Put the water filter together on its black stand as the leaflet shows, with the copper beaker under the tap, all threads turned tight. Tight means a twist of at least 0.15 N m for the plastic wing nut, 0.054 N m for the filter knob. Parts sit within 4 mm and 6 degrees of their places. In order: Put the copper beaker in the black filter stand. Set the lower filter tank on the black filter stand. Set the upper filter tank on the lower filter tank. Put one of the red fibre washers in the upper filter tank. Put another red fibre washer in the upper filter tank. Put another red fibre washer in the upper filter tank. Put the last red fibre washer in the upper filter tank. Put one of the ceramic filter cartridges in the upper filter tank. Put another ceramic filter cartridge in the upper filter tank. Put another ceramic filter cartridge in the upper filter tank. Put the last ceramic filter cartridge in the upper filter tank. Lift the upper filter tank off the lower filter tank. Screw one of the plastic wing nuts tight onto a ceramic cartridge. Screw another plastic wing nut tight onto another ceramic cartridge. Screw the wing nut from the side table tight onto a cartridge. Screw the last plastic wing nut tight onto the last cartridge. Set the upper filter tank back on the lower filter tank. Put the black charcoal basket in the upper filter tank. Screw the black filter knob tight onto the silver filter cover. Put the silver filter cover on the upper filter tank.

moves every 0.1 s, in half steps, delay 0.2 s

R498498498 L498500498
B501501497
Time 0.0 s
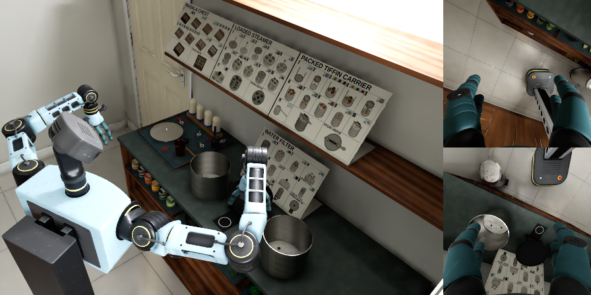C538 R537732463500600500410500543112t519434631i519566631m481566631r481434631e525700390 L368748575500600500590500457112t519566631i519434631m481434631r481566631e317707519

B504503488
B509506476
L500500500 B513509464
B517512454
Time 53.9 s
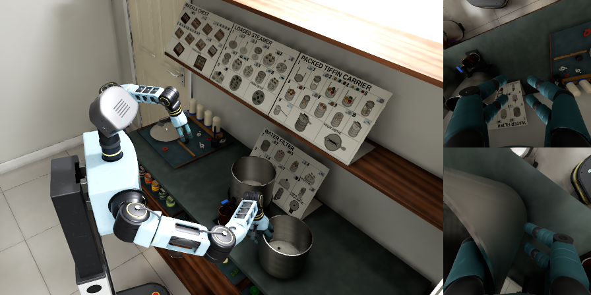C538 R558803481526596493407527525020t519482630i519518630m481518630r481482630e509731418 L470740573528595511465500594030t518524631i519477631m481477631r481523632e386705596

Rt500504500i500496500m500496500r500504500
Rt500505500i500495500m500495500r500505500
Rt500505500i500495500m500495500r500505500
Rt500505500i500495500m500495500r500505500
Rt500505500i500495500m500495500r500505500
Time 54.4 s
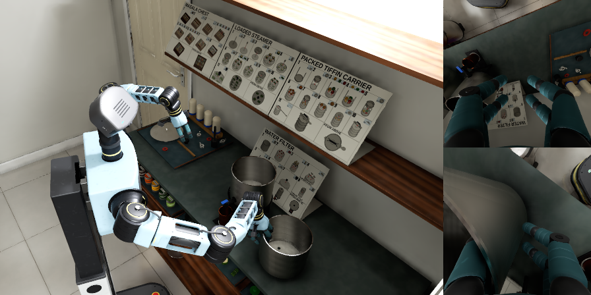C538 R558803481526596493407527525014t519485631i519515631m481515631r481485631e509731418 L470740573528595511465500594030t518524631i519477631m481477631r481523632e386705596

R498500498t500505500i500495500m500495500r500505500
Rt500505500i500495500m500495500r500505500
Rt500501500i500495500m500500499r500505500
Rt500508496i500489495m500488495r500511495
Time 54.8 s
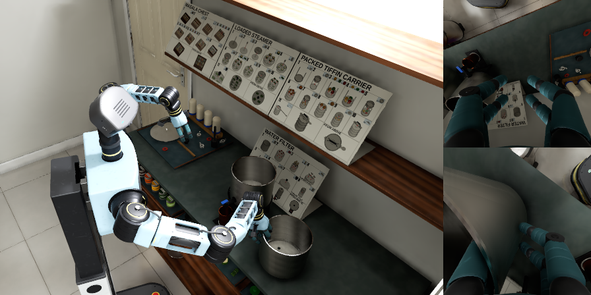C538 R558803481526596493407527525003t519491631i519510631m481510631r481490631e509731418 L470740573528595511465500594030t518524631i519477631m481477631r481523632e386705596

Rt500519489i500473483m500472483r500527483
Rt500529481i500461468m500460469r500539468
Rt500529479i500460465m500460466r500540465
Ri500461467m500461467r500539466
hold
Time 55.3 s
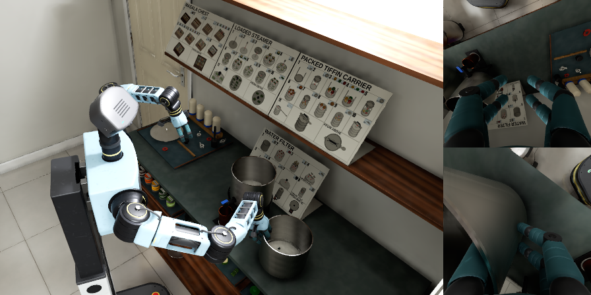C538 R558803481526596493407527525000t518493630i519506630m481507630r481493631e509731418 L470740573528595511465500594030t518524631i519477631m481477631r481523632e386705596

Rt500528480i500462467
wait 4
R500496500
hold
hold
R498496498
hold
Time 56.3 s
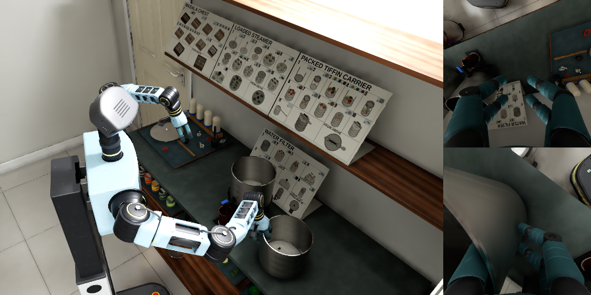C538 R558803481526596493407527526000t518493630i519506630m481507630r481494631e509731419 L470740573528595511465500594030t518524631i519477631m481477631r481523632e386705596

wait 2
R498492498
R498486498
R498474498m500462468r500539465
R498460500500498498500
R496436502498492496500
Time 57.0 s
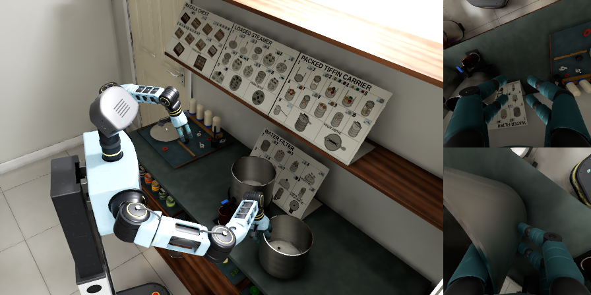C538 R558802481526596493407527525000t518493630i519506630m481507630r481494631e509731418 L470740573528595511465500594030t518524631i519477631m481477631r481523632e386705596

R494410504498484496500
R492386508498474496500
R490372512500466498500
R490364514500458498500
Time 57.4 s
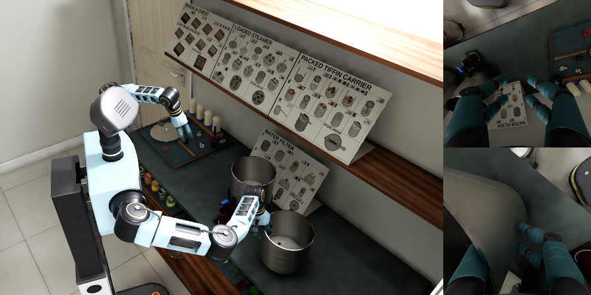C538 R558794481526596494406527522000t518493630i519506630m481507630r481494631e510727416 L470740573528595511465500594030t518524631i519477631m481477631r481523632e386705596

R488358516500454498500
R490356516500452496500
R488354516500450496500
R488352516500450496500
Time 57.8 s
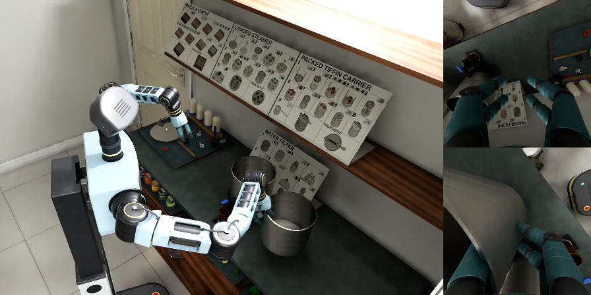C538 R556772484526597500403526501000t518493630i519506630m481507630r481494631e512719413 L470740573528595511465500594030t518524631i519477631m481477631r481523632e386705596

R487346518500448498500t501528481
R487348518500448498500
R487354520500450498500
R483372526500450496500
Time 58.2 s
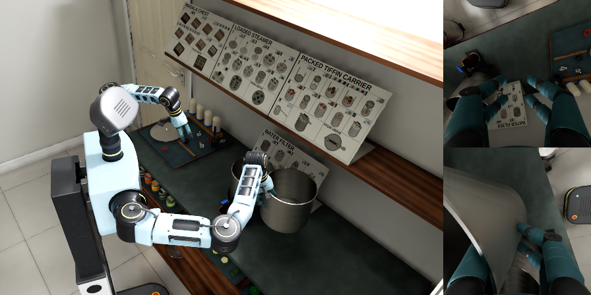C538 R554748487525596508407526473000t518493630i519506630m481507630r481494631e513709412 L470740573528595511465500594030t518524631i519477631m481477631r481523632e386705596

R477394535502452496500
R466432557502452496500
R458470575502452498500
R449504595502452498500
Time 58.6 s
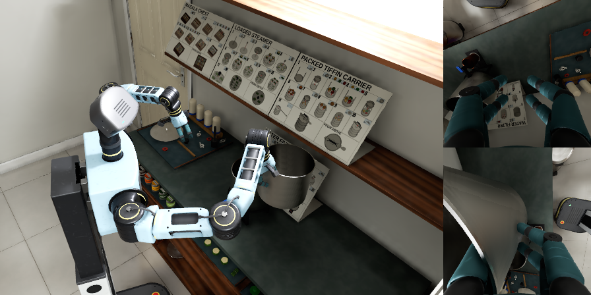C538 R552726492522597514419526447000t518493630i519506630m481507630r481494631e513699417 L470740573528595511465499594030t518524631i519477631m481477631r481523632e386705596

R445526604502452498500m499462469r499540464
R445536602504456496500
R449536593504460496500
R460528569504470496500
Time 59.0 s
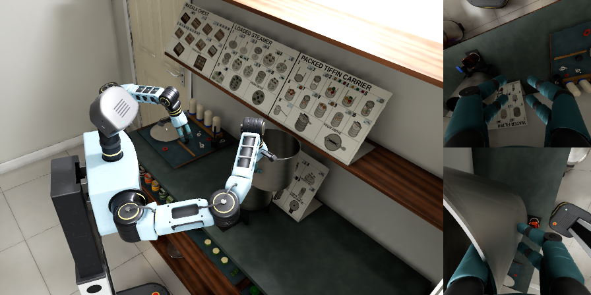C538 R544724506516597519437525427000t518493630i519506630m481507630r481494631e512698428 L470740573528595511465499594030t518524631i519477631m481477631r481523632e386705596

R471518547504480498500
R483508524504490498500
hold
hold
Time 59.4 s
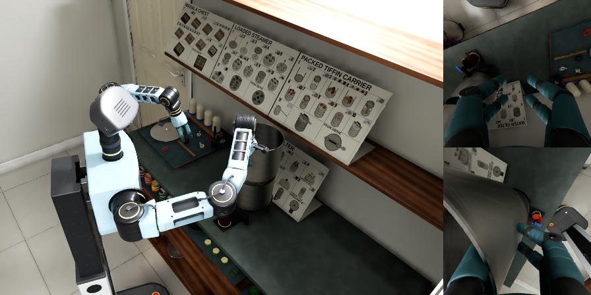C538 R537730521513597522453526416000t518493630i519506630m481507630r481494631e510700437 L470740574528595511465500594030t518524631i519477631m481477631r481523632e386705596

hold
R498494496506500498500
hold
hold
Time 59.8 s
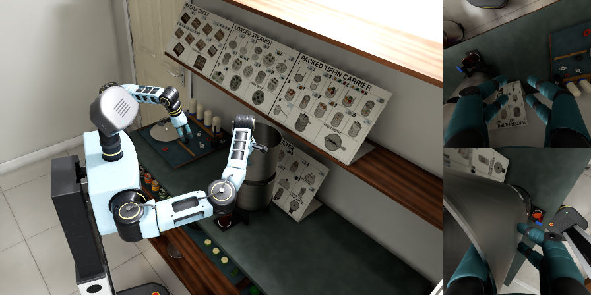C538 R537731522512597523455526415000t518493630i519506630m481507630r481494631e510700438 L470740573528595511465500594030t518524631i519477631m481477631r481523632e386705596

R498496496504500496500
hold
hold
hold
